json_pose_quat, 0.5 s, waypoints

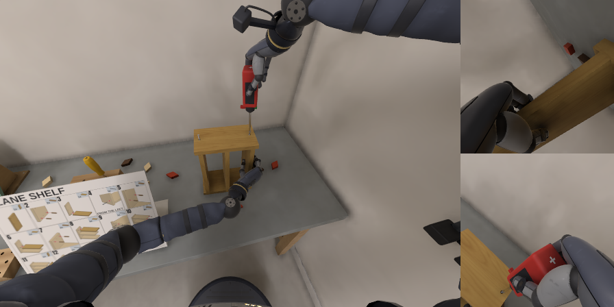R 586 -67 453, 0 2 -100, 94 35 0, 27, tips 38 29 121, 16 74 125, 4 67 124, -12 61 120, -28 68 109. L 577 -73 142, 99 15 1, -15 99 1, 10, tips 15 -33 124, 21 -58 125, 5 -58 125, -13 -58 122, -28 -58 109. Base. Head 0 47. Camera 129 0 671, 68 0 -73, 0 -100 0
{"right": {"position": [0.586, -0.067, 0.453], "rotation": [0.005, -0.570, -0.822, -0.006], "gripper": 0.027, "thumb": [0.038, 0.029, 0.121], "index": [0.016, 0.074, 0.125], "middle": [0.004, 0.067, 0.124], "ring": [-0.012, 0.061, 0.120], "little": [-0.028, 0.068, 0.109]}, "left": {"position": [0.577, -0.073, 0.142], "rotation": [0.707, -0.049, 0.704, 0.054], "gripper": 0.010, "thumb": [0.015, -0.033, 0.124], "index": [0.021, -0.058, 0.125], "middle": [0.005, -0.058, 0.125], "ring": [-0.013, -0.058, 0.122], "little": [-0.028, -0.058, 0.109]}, "base": [0.000, 0.000, 0.000], "head": [0.000, 0.821]}

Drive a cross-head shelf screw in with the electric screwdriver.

{"right": {"position": [0.584, -0.067, 0.446], "rotation": [0.012, -0.573, -0.819, 0.001], "gripper": 0.011, "thumb": [0.032, 0.077, 0.092], "index": [0.020, 0.038, 0.111], "middle": [0.005, 0.054, 0.119], "ring": [-0.012, 0.060, 0.120]}, "left": {"rotation": [0.707, -0.052, 0.703, 0.051], "gripper": 0.000, "thumb": [0.017, -0.066, 0.109], "index": [0.020, -0.041, 0.119], "middle": [0.004, -0.050, 0.122], "ring": [-0.012, -0.053, 0.120], "little": [-0.027, -0.054, 0.108]}}
